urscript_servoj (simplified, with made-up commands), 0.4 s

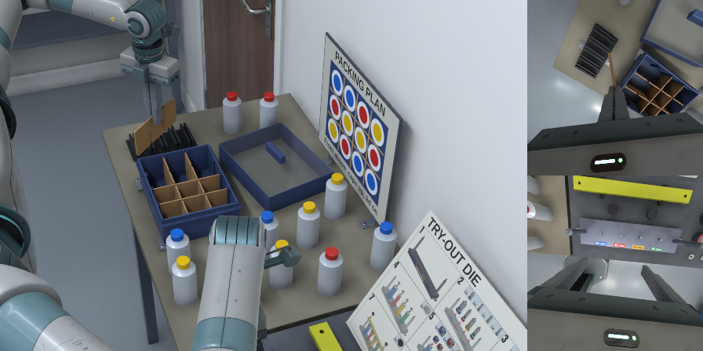R joints 112 66 -107 136 99 -86 69, 417 -314 216, 0 0 -100, 0 -100 0, 128. L joints 103 81 -105 126 -90 87 -92, 432 447 166, 0 0 -100, 69 -72 0, 2. Torso joints 771. Base. Camera 210 -1056 1228, 24 73 -64, 95 -30 1
right: servoj([1.9568, 1.1465, -1.8632, 2.3790, 1.7232, -1.5005, 1.2043])
right: rq_move(0)
left: servoj([1.8009, 1.4187, -1.8257, 2.1989, -1.5640, 1.5262, -1.5979])
left: rq_move(251)
set_torso([0.771])
set_base([0.000, 0.000, 0.0000])

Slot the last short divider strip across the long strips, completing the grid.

left: servoj([1.7675, 1.3008, -1.8084, 2.2109, -1.5584, 1.4923, -1.8418])
left: rq_move(255)
